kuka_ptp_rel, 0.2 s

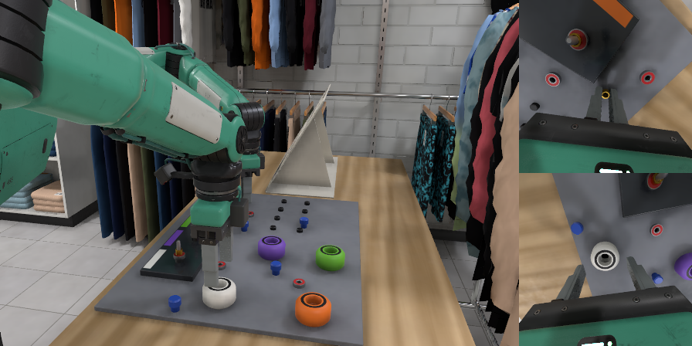R joints 112 47 -126 118 -85 66 -97, 501 -230 74, 0 0 -100, 30 95 0, 68. L joints 94 41 -109 103 -92 73 -111, 573 197 25, 0 0 -100, -13 99 0, 12. Torso joints 553. Base. Camera 503 -834 421, 10 95 -30, 100 -10 1

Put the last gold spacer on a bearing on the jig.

L: PTP_REL {A1 1.17, A2 -0.61, A3 0.84, A4 1.50, A5 0.86, A6 1.34, A7 1.85}
L: GRIP(0.0)
